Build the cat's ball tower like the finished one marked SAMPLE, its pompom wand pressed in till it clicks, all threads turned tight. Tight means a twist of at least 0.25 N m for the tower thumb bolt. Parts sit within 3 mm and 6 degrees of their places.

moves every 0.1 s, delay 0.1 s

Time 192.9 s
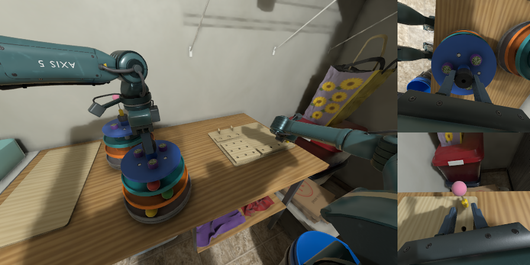C532 R615601394561564547560500420034e608547301 L459561327500600500463500593039e413499268

L500500500500502500500
L500500500500511500500
L500500500500523500500
L500500500500537500500
L500501500500547500500
L500501500500553500500
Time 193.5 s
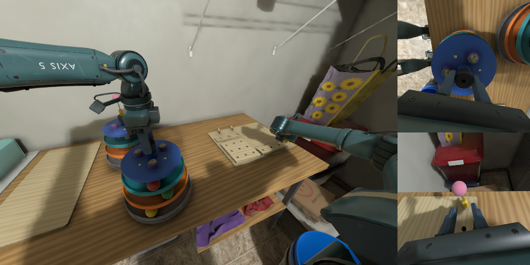C532 R615601394561564547560500420034e608547301 L459561327500600500493500600039e412501269

L501501500500554500500
L501501499501556500500
L501501499501555500500
L501501499501556500500
L501501499500555500500
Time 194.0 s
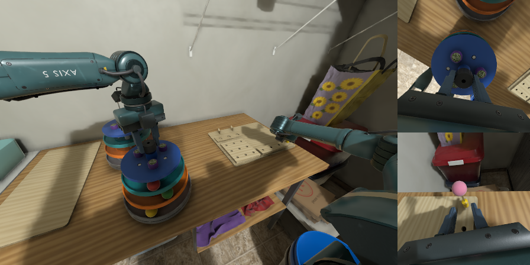C532 R615601394561564547560500420034e608547301 L459561327500600500578500562039e409507272

L501501499500556500500e497507502
L501501499500556499500
L501501499500556500500
L500501499500555500500
L500501499500555499500
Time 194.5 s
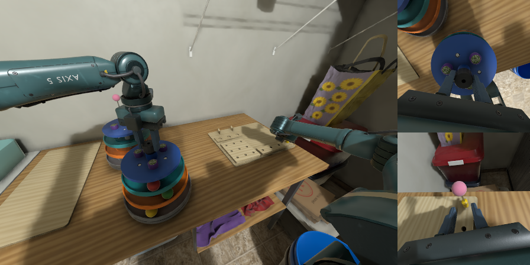C532 R615601394561564547560500420034e608547301 L459561327499600500595501469039e408512273

L500501499500555500500
L500501499500555500500
L500501499500555499500
L500501499500555500500
L500501499500555500500e499505501
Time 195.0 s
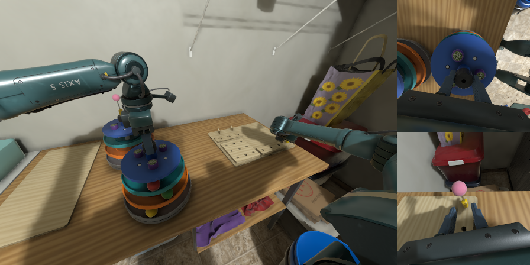C532 R615601394561564547560500420034e608547301 L459561327500600500527500404039e407517275

L500501499500556500500
L500501499500556500500
L500501499500555500500
L500501500500555500500
L501501500500556500500
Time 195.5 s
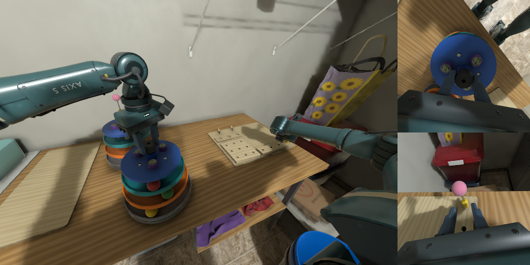C532 R615601394561564547560500420034e608547301 L459561327500600500435500424039e406520276

L501501500500556500500
L501501500500555500500
L501501500500555499500
L501501500500556499500
L501501500500552500500e499500499
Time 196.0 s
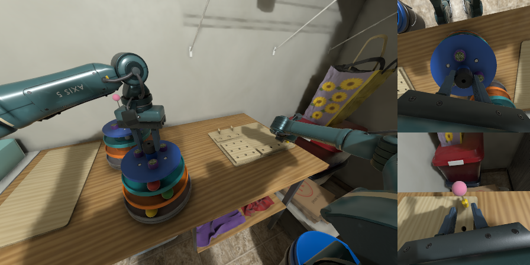C532 R615601395561564547560500420034e608547301 L459562327500600500401500513039e406524277

L501500500500534499500
hold
hold
hold
L501500500500500499511
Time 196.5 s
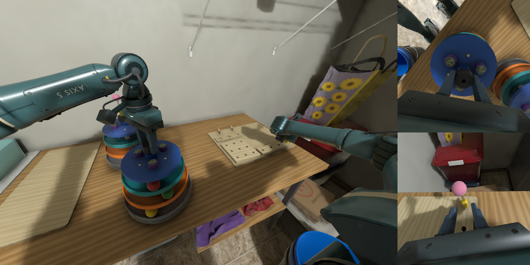C532 R615601394561564547560500420034e608547301 L459562327499600500419500559039e406524277

hold
hold
hold
L500500500500494500500
L500500500500483500500
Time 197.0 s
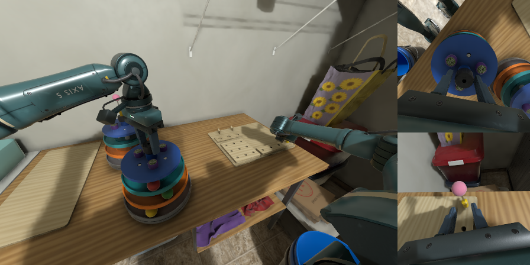C532 R615601394561564547560500420034e608547301 L459562327500600500419500559050e406524277

L500500500500470500500
L500500500500458500500
L500500500500450500500
L500500500500445500500
L499500500499444500500
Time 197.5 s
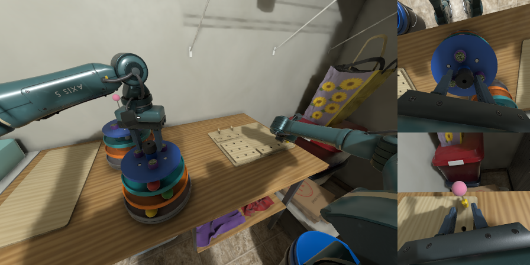C532 R615601394561564547560500420034e608547301 L459562327500600500400500495050e406523276

L500500500499445500500
L500500500500445500500
L500500500500445500500
L500500500500444500500
L500500500500445500500
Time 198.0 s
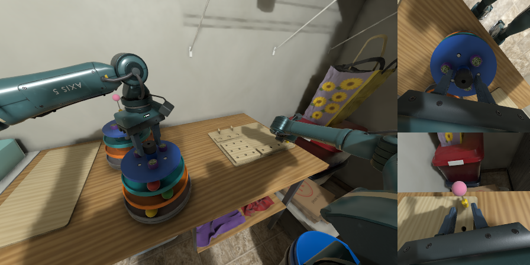C532 R615601395561564547560500420034e608547301 L459562327500600500449500414050e406520276

L500500500500445500500
L500500500500445500500
L500500500500445500500e501490497
L500500500500445500500
L500500500500445500500
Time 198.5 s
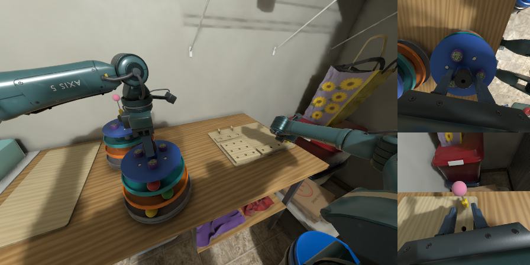C532 R615601394561564547560500420034e608547301 L459562327500600500544500410050e407517275

L500500500500445499500
L500500500500445500500
L499500500499445500500
L500500500499445500500
L500500500500445500500e503488496
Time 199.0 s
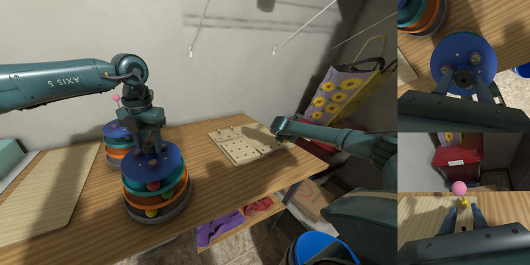C532 R615601394561564547560500420034e608547301 L459562327500600500599500487050e407513273

L500500500500445500500
L500499500500445500500
L500500500500444500500
L500500500500445500500
L500500500500445500500
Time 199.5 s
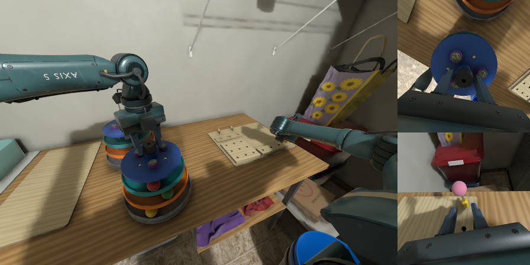C532 R615601394561564547560500420034e608547301 L459562327500600500565500576050e409507272

L500500500500445500500
L500500500500445500500
L500500500500445500500
L499500500500456500500e507488496
L500500500500477500500
